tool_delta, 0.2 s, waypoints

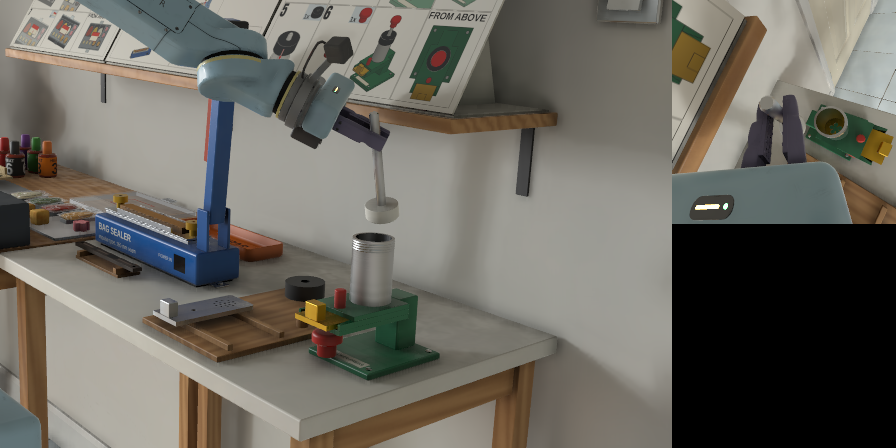R 55 154 1119, 91 40 -9, -22 29 -93, 11. Base. Camera 425, 1 23 97, 100 -5 0

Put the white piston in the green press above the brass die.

R519509497489495488490 B500500500
